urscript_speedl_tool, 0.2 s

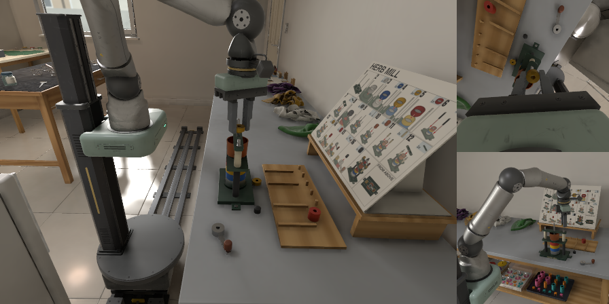R 33 221 548, 0 100 -1, -86 -1 -51, 27. Base. Camera 1240, 1 47 88, 100 -3 0

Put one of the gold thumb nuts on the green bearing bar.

speedl(in_tool([-0.008, -0.007, 0.044, 0.02, -0.04, -0.03]), a=5)
rq_move(212)
set_base([0.000, 0.000, 0.00])
